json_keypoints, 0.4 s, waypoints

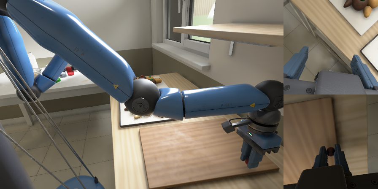R 476 -624 49, 0 0 -100, -55 -84 0, 19. L 438 251 173, 52 5 -85, 10 -100 0, 94. Base. Camera 12 -675 459, 59 68 -43, 74 -67 -6
{"right": {"points": [475.9, -624.0, 168.8, 486.8, -608.1, 48.8, 465.6, -640.4, 48.8]}, "left": {"points": [375.9, 245.2, 275.2, 443.9, 194.5, 173.0, 432.8, 308.0, 172.9]}, "base": [0.0, 0.0, 0.000]}

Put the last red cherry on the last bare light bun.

{"right": {"points": [477.9, -578.5, 208.8, 488.3, -563.1, 88.8, 468.0, -594.1, 88.8]}, "left": {"points": [375.7, 245.5, 275.2, 443.7, 194.8, 173.0, 432.6, 308.3, 172.9]}, "base": [0.0, -0.1, 0.000]}
